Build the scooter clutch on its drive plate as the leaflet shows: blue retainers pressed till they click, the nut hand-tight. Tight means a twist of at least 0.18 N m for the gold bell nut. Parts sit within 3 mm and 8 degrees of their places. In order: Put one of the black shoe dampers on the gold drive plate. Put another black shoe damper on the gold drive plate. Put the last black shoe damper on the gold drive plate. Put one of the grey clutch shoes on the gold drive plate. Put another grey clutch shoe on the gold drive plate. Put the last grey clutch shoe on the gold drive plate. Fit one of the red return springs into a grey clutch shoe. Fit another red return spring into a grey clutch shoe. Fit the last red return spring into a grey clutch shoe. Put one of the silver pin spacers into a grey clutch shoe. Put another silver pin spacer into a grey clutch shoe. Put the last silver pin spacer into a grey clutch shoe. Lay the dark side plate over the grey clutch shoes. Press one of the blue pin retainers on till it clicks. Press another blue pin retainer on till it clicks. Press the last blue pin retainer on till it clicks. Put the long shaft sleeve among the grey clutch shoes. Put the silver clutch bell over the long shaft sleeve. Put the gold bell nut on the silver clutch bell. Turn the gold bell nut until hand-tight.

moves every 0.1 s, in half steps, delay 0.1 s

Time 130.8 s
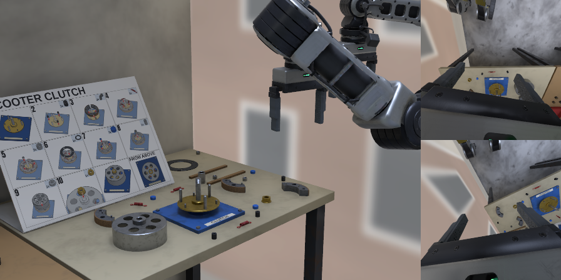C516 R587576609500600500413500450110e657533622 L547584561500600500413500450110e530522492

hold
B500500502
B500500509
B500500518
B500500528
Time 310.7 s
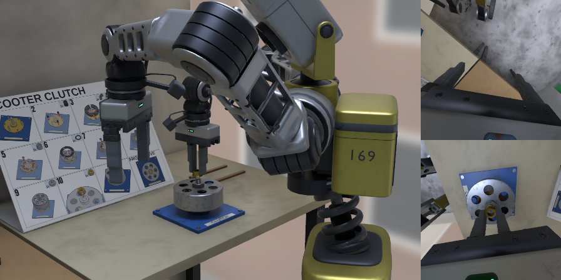C516 R491626607500600500412500547021e542563657 L464584490500600500472500404110e500522428

R500500500500394500500
R500500500500394500500
R500500500500392500500
R500500500500392500500e500494498
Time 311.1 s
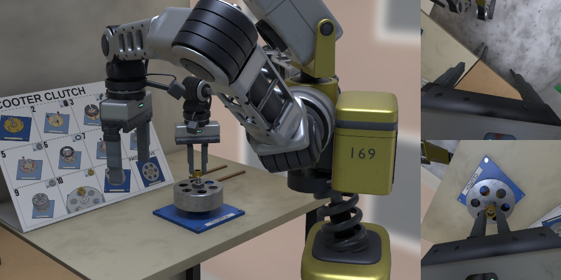C516 R491626607500600500405500468021e542564657 L464584490500600500472500404110e500521428

R500500500500394500500
R500498500500394500500
R500498500500392500500
R500500500500400500500
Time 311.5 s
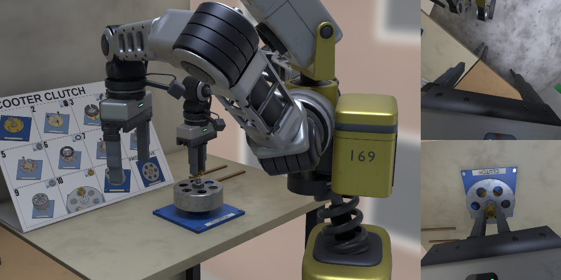C516 R491626607500600500458500409021e543563657 L464584490500600500472500404110e500522428

R500500500500438500500
R500500500502478500500
hold
hold
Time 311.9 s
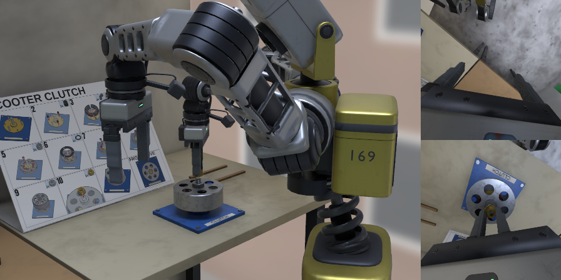C516 R491626607500600500485500401021e542564657 L464584490500600500472500404110e500522428

hold
R500504502500500498500
R500508502e498498500
R500510500e500498502
R500510500500498500500e500496500
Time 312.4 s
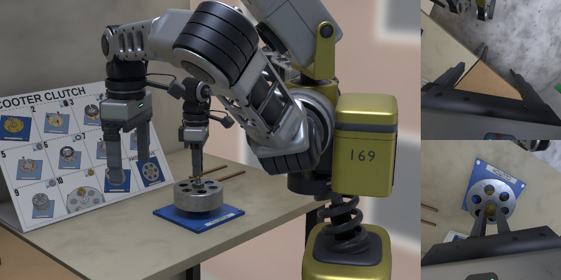C516 R491627607501600500485500401021e542563657 L464584490500600500472500404110e500521428

R500510500e500500500
R500508500
R500508500
R500508500
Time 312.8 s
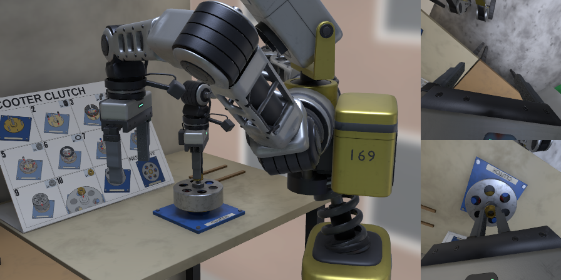C516 R491629607501600500486500401021e542564656 L464584490500600500472500404110e500522428

hold
R500502500
hold
hold
R500502500500544500500
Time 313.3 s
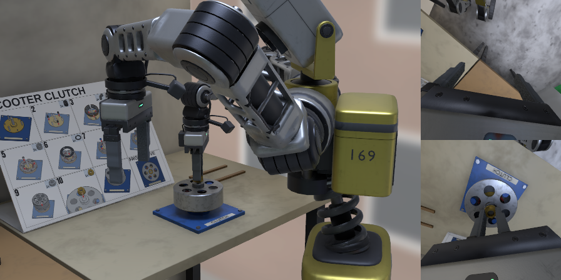C516 R491630607501600500486500401021e542564656 L464584490500600500472500404110e500522428

R500502500500590500500
R500502500500604500500
R500502500500606500500
R500502500500606500500e502498502
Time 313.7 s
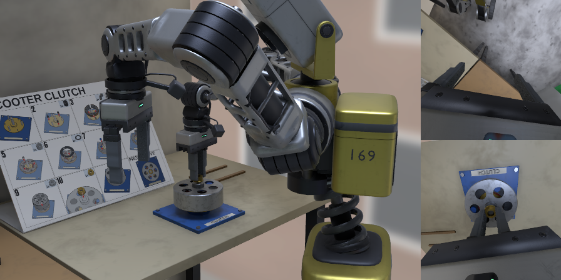C516 R491630607501600500431500428021e542565657 L464584490500600500472500404110e500522428

R500502500500606500500
R500502500500606500500
R500502498500604502500
R500502498500604502500e500498498
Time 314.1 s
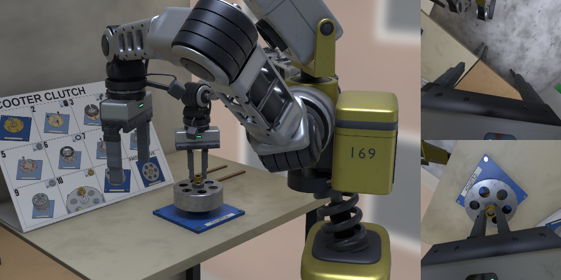C516 R491630607500600499400500499021e542565657 L464584490500600500472500404110e500521428

R500502498500604500500
R498502500500606500500
R498502500500606500500
R498502500500604500500e500498500
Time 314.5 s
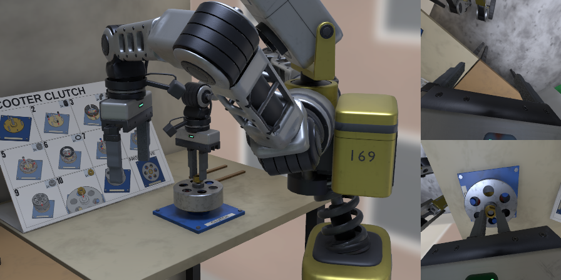C516 R491630607500600500430500571021e542565657 L464584490500600500472500404110e500522428

R498502500500604502500
R498502500500604502500
R498502500500604500500
R498502500500606500500e498498500
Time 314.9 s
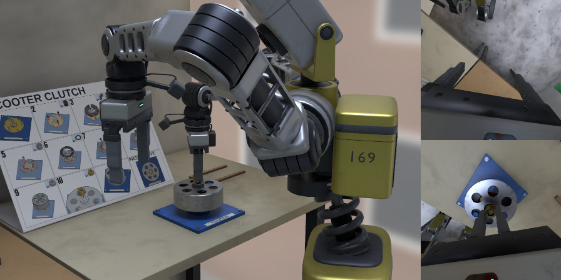C516 R491630607500600500511500599021e542565657 L464584490500600500472500404110e501523428

R498502500500606502500
R498502500500604502500
R498502500500604500500
R498502500500604500500e498498500
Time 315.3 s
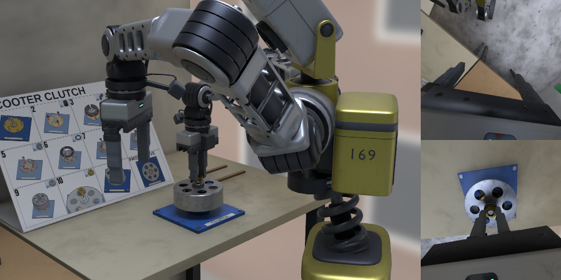C516 R491630607500600500572500569021e542565657 L464584490500600500472500404110e500522428

R498502500500604500500 Le498502498
R498502502500606500500
R498502502500598500500e500500500
R498502502500560500500
